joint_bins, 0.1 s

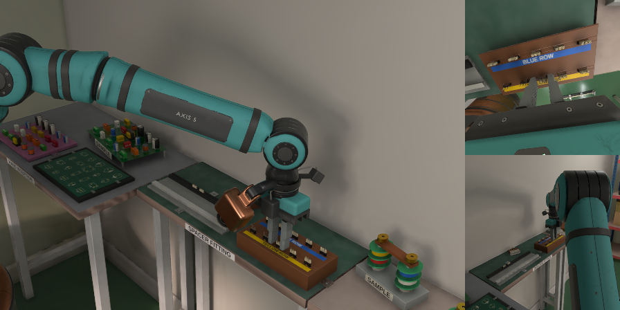R joints 2 36 72 -1 73 130, 980 -42 59, -2 -2 -100, 75 -66 0, 22. Base. Camera 959 -1019 764, -7 88 -46, 100 8 1

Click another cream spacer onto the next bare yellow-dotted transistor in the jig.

128 128 127 128 129 128 67 128 128 128
